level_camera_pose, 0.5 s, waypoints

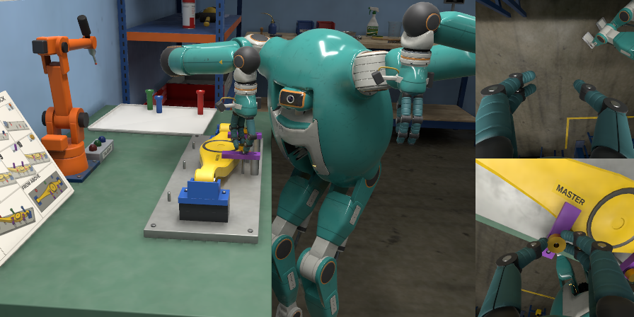R 27 424 1270, -1 100 1, -44 -1 90, 19, tips 0 -18 145, 12 17 146, -12 20 146. L 369 297 1008, -1 100 1, 14 -1 99, 59, tips 0 39 145, 12 -38 147, -12 -38 147. Base. Camera 1330, 1 34 94, 100 -3 0
R507606567499600501456499590019t500500500i500500500m500500500 L592574502499600501514499599059t500500500i500500500m500500500 B500500500

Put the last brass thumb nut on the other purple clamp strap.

R507607568500600501474499597005t500516493i500488496m500487495 L592574502499600501514499599061t500501500i500499500
